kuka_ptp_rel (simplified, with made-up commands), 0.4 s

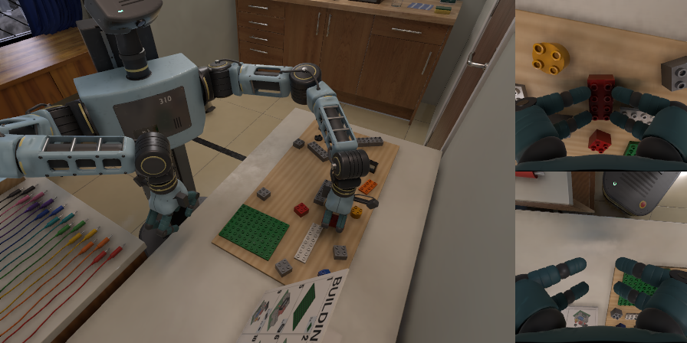R joints 121 30 -111 111 -66 77 133, 403 -73 875, 0 0 -100, -50 86 0, 32, tips 19 -24 109, 19 24 109, -19 24 109, -19 -24 109. L joints 99 45 -111 71 -79 78 -33, 570 316 778, 0 0 -100, 56 -83 0, 23, tips 19 19 108, 19 -19 108, -19 -19 108, -19 19 108. Torso joints 542. Base. Camera 870 -124 1451, -61 38 -69, 54 84 -2

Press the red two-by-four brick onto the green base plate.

R: PTP_REL {A1 -0.06, A2 -0.06, A3 -0.01, A4 -0.17, A5 0.02, A6 0.03, A7 -0.10}
R: GRIP(32.4)
L: PTP_REL {A1 0.43, A2 0.02, A3 0.16, A4 0.09, A5 0.11, A6 0.56, A7 0.06}
L: GRIP(5.0)
L: SET_thumb({thumb_x 0.0, thumb_y -4.7, thumb_z -4.7})
L: SET_index({index_x 0.0, index_y 8.6, index_z -7.1})
L: SET_middle({middle_x 0.0, middle_y 8.7, middle_z -7.1})
L: SET_ring({ring_x 0.0, ring_y -9.3, ring_z -7.1})
